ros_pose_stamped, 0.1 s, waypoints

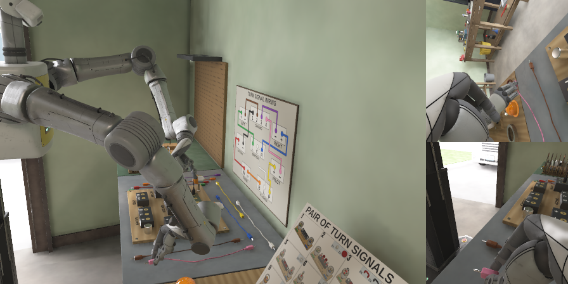R 443 -304 51, -50 -8 -86, -15 99 0, 0, tips 17 39 134, 17 63 136, 7 47 73, -11 43 65. L 594 -85 216, 37 -60 -71, 85 52 0, 21, tips 14 -25 134, 16 -77 135, 7 -47 80, -11 -43 72. Base. Camera 337 -1220 680, 28 92 -27, 96 -28 3
right_pose: {position: {x: 0.4430, y: -0.3042, z: 0.0510}, orientation: {x: 0.073, y: -0.962, z: 0.020, w: 0.263}}
right_gripper: {position: 0.0000}
right_thumb: {thumb_x: 0.0167, thumb_y: 0.0394, thumb_z: 0.1342}
right_index: {index_x: 0.0170, index_y: 0.0626, index_z: 0.1356}
right_middle: {middle_x: 0.0070, middle_y: 0.0472, middle_z: 0.0734}
right_ring: {ring_x: -0.0107, ring_y: 0.0435, ring_z: 0.0654}
left_pose: {position: {x: 0.5940, y: -0.0848, z: 0.2163}, orientation: {x: 0.452, y: 0.807, z: -0.186, w: 0.331}}
left_gripper: {position: 0.0210}
left_thumb: {thumb_x: 0.0143, thumb_y: -0.0246, thumb_z: 0.1336}
left_index: {index_x: 0.0164, index_y: -0.0767, index_z: 0.1352}
left_middle: {middle_x: 0.0069, middle_y: -0.0469, middle_z: 0.0801}
left_ring: {ring_x: -0.0108, ring_y: -0.0434, ring_z: 0.0715}
base: {forward: 0.0000, left: 0.0000, turn_left: 0.000}

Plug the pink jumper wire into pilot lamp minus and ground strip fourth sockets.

right_pose: {position: {x: 0.4672, y: -0.3016, z: 0.0866}, orientation: {x: 0.073, y: -0.962, z: 0.017, w: 0.261}}
right_gripper: {position: 0.0007}
right_thumb: {thumb_x: 0.0178, thumb_y: 0.0487, thumb_z: 0.1312}
right_index: {index_x: 0.0183, index_y: 0.0519, index_z: 0.1323}
right_middle: {middle_x: 0.0070, middle_y: 0.0472, middle_z: 0.0704}
right_ring: {ring_x: -0.0107, ring_y: 0.0445, ring_z: 0.0632}
left_pose: {position: {x: 0.5936, y: -0.0886, z: 0.2164}, orientation: {x: 0.450, y: 0.808, z: -0.186, w: 0.332}}
left_gripper: {position: 0.0177}
left_thumb: {thumb_x: 0.0154, thumb_y: -0.0276, thumb_z: 0.1336}
left_index: {index_x: 0.0164, index_y: -0.0727, index_z: 0.1352}
left_middle: {middle_x: 0.0066, middle_y: -0.0463, middle_z: 0.0802}
left_ring: {ring_x: -0.0108, ring_y: -0.0431, ring_z: 0.0708}
base: {forward: 0.0005, left: -0.0006, turn_left: 0.000}
